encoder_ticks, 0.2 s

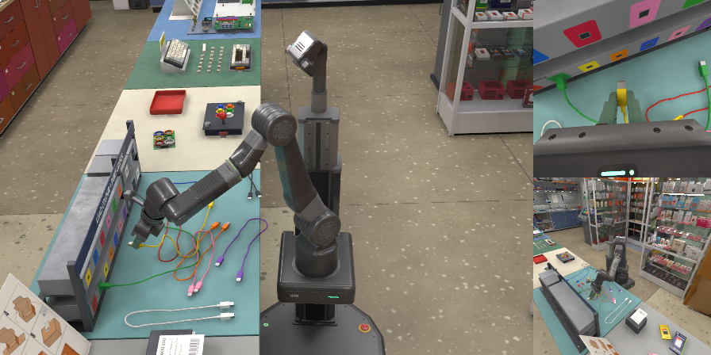R joints 56 27 85 -28 50 60, 258 -539 115, -10 -49 -87, -98 20 1, 15. Torso joints 315. Base. Camera 1596 -13 1228, -83 -8 -54, -8 100 -3
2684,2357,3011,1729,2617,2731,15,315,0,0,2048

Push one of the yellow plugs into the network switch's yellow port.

2678,2406,2957,1776,2580,2614,0,315,0,0,2048
